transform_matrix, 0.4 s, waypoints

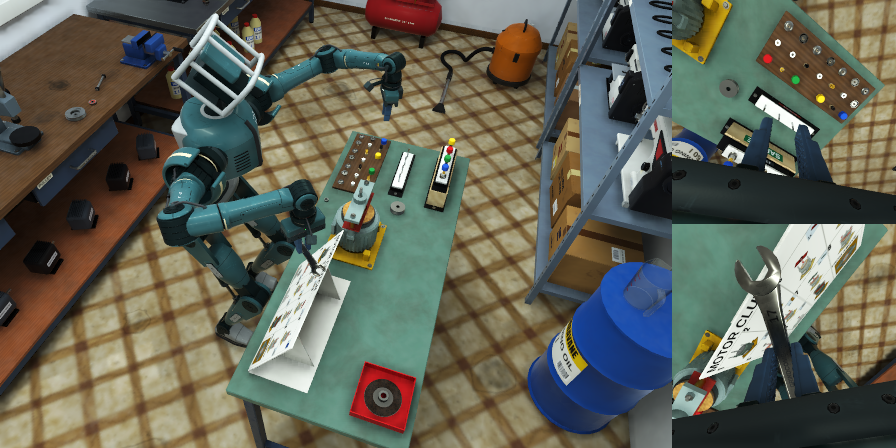R 427 -299 1100, -1 0 -100, -66 -75 0, 17. L 490 381 1099, -1 0 -100, -39 92 1, 27. Base. Camera 730 -1058 2150, -18 63 -76, 95 32 4
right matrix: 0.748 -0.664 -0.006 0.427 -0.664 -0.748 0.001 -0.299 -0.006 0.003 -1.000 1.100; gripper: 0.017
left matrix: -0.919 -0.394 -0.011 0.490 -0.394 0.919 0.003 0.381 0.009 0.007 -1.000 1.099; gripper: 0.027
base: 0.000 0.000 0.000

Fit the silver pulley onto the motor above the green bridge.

right matrix: 0.748 -0.664 -0.006 0.427 -0.664 -0.748 0.000 -0.298 -0.005 0.004 -1.000 1.101; gripper: 0.000
left matrix: -0.919 -0.394 -0.011 0.490 -0.394 0.919 0.002 0.381 0.009 0.006 -1.000 1.099
base: 0.001 -0.020 0.000
